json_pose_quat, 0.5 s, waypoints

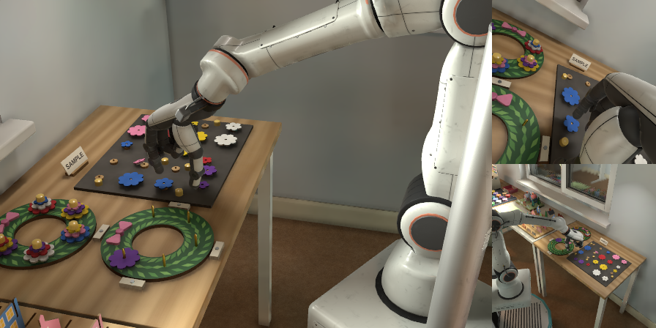R 535 208 73, 0 1 -100, 98 20 0, 50, tips 21 18 176, 21 115 178, 9 62 105, -14 57 93, -30 55 84. Base. Camera -297 754 683, 64 -57 -52, -67 -74 -2
{"arm": {"position": [0.535, 0.208, 0.073], "rotation": [0.003, -0.631, -0.776, -0.002], "gripper": 0.050, "thumb": [0.021, 0.018, 0.176], "index": [0.021, 0.115, 0.178], "middle": [0.009, 0.062, 0.105], "ring": [-0.014, 0.057, 0.093], "little": [-0.030, 0.055, 0.084]}, "base": [0.000, 0.000, 0.000]}

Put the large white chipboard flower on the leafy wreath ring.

{"arm": {"position": [0.620, 0.038, 0.067], "rotation": [-0.004, -0.674, -0.739, -0.001], "gripper": 0.049, "index": [0.021, 0.116, 0.178], "ring": [-0.014, 0.058, 0.093]}}
